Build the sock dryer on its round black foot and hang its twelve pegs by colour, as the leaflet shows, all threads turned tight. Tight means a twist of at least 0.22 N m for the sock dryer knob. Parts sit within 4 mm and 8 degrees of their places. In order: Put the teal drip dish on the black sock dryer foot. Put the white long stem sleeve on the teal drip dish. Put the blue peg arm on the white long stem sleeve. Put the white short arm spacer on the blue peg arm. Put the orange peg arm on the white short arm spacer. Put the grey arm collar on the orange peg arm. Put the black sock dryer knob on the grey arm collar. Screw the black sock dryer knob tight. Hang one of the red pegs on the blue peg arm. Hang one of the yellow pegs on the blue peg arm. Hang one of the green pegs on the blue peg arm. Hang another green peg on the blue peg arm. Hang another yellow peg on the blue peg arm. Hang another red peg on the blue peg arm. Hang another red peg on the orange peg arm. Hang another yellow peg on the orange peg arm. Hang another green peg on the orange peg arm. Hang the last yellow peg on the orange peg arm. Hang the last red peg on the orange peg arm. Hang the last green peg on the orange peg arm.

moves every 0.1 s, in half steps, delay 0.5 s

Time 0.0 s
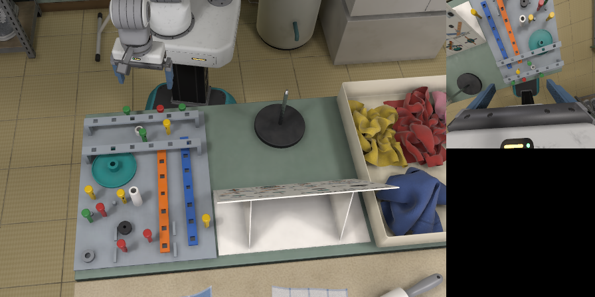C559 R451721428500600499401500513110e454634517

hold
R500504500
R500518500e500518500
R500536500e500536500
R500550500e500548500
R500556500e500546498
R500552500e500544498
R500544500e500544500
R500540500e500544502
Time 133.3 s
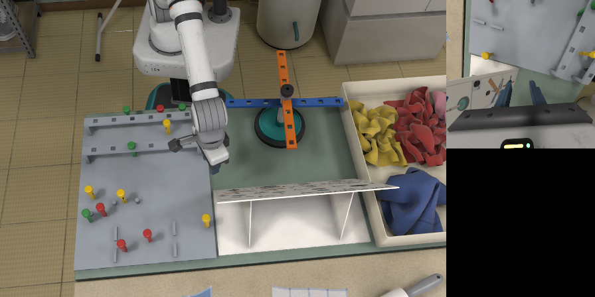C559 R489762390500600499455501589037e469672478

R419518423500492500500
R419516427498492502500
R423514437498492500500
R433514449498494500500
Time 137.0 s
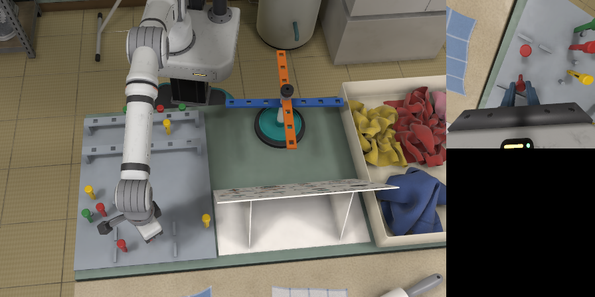C559 R450780354499600499441500581021e453707446

R587454563502482500500
R587456561502482498500
R587456561500482498500
R589456561500482500500
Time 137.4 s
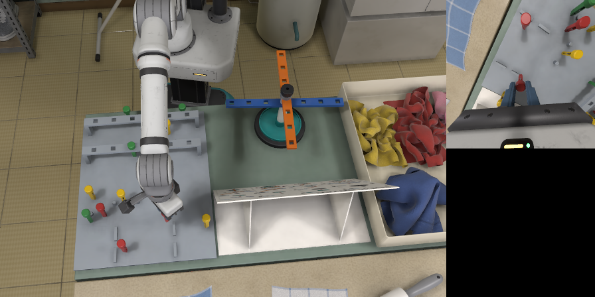C559 R463770365499600498433501574021e459691456

R591458559500482500500
R591458557500482500500
R591460557502482500500
R593462557502482500500
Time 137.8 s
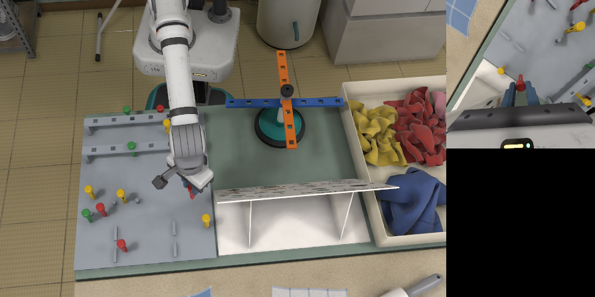C559 R481761378499600499424500565021e466680467

R595464555500480500500
R595464553500480498500
R597466553500482498500
R599468551500482500500
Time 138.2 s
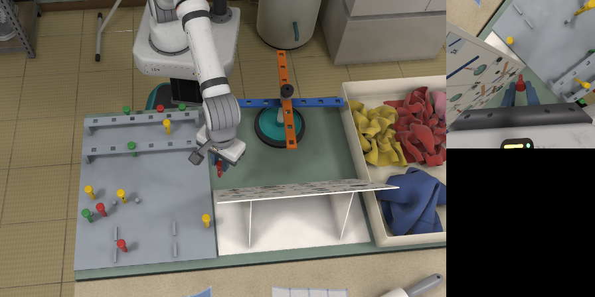C559 R499752390500600498416501555021e473673477

R599472551500482500500
R601474549500482500500
R599480551502482498500
R599486557502482498500
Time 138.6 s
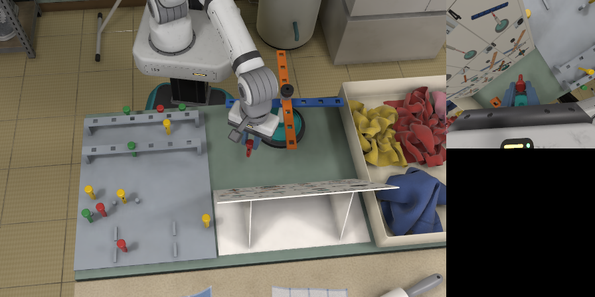C559 R518745401500600498410501543021e479670484

R595496563500482500500
R591504569500480500500
R587512575500480500500
R581518577500482498500
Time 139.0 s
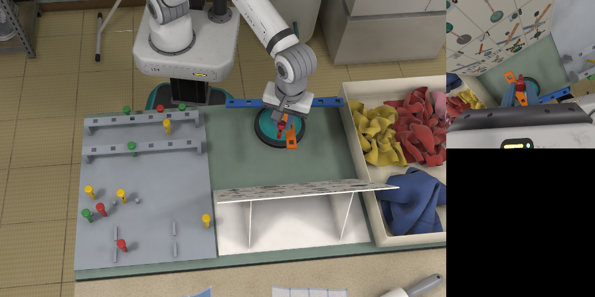C559 R538739411500600498405500531021e487670488

R579522581500482498500
R575526579500482498500
R569524573500484500500
R557524561500486500500
